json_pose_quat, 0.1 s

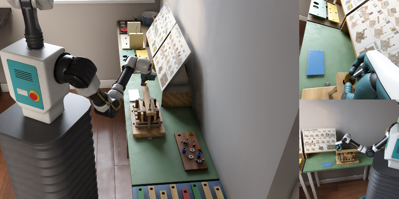R 594 -201 182, 5 14 -99, 100 0 5, 10, tips 16 30 106, 17 64 109, 6 45 62, -10 43 56, -22 42 51. Base. Camera -898 -841 1195, 76 31 -57, 40 -92 3
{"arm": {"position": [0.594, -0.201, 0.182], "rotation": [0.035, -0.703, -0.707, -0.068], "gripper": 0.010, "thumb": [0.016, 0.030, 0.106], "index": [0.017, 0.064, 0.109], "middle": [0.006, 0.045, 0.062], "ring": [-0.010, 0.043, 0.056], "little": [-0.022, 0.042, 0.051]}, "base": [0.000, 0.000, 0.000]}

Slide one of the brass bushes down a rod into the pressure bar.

{"arm": {"position": [0.593, -0.201, 0.182], "rotation": [0.042, -0.702, -0.707, -0.075], "gripper": 0.000, "thumb": [0.015, 0.033, 0.104], "index": [0.018, 0.057, 0.106], "ring": [-0.010, 0.044, 0.056], "little": [-0.021, 0.042, 0.051]}}
